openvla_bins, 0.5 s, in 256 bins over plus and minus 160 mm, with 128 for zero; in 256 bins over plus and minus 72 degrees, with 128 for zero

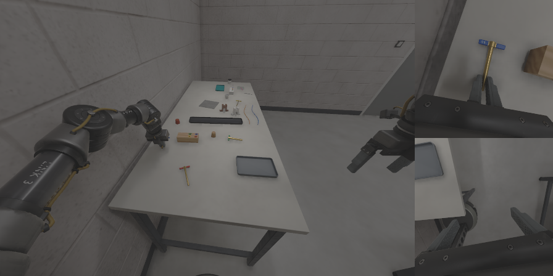R 485 87 403, 0 78 62, 100 0 0, 110. L -267 40 821, -1 56 83, 100 -1 2, 10. Base. Camera 1376, 0 -78 -62

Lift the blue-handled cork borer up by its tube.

128 128 128 128 128 128 255 128 119 120 128 128 128 0 128 128 128
